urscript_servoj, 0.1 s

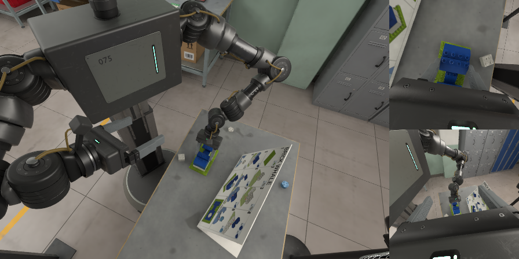R joints 60 46 -31 140 -55 25 -99, 338 -80 1329, -19 93 -31, 94 26 22, 110. L joints 56 47 -117 125 -18 -43 -112, 306 173 869, 19 -40 -90, -90 -44 0, 63. Torso joints 893. Base. Camera 620 -146 1715, -45 36 -82, 60 80 3
servoj([1.0396, 0.8002, -0.5373, 2.4354, -0.9585, 0.4338, -1.7349]) # right
rq_move(0) # right
servoj([0.9828, 0.8257, -2.0494, 2.1823, -0.3104, -0.7471, -1.9614]) # left
rq_move(110) # left
set_torso([0.893])
set_base([0.000, 0.000, 0.0000])

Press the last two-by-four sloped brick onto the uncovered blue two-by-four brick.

servoj([1.0404, 0.7993, -0.5375, 2.4366, -0.9586, 0.4326, -1.7332]) # right
servoj([0.9722, 0.8222, -2.0479, 2.1700, -0.2991, -0.7437, -1.9737]) # left
rq_move(133) # left
set_base([0.000, 0.000, 0.0003])
